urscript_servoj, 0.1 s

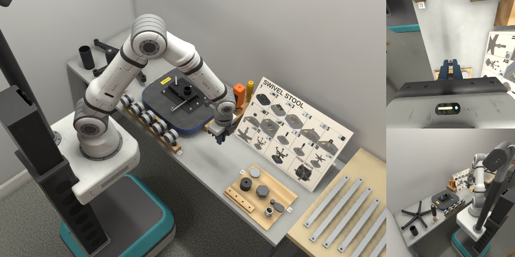R joints 40 30 117 -1 34 -130, 417 -301 841, -1 0 -100, 100 1 -1, 10. Torso joints 454. Base. Camera -239 -814 1965, 43 44 -79, 72 -70 0
servoj([0.6962, 0.5229, 2.0367, -0.0133, 0.5858, -2.2696])
rq_move(233)
set_torso([0.454])
set_base([0.000, 0.000, 0.0000])

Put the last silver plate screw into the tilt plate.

servoj([0.5585, 0.4683, 2.0761, -0.0005, 0.6052, -2.1432])
rq_move(255)
set_base([0.000, 0.000, -0.0002])
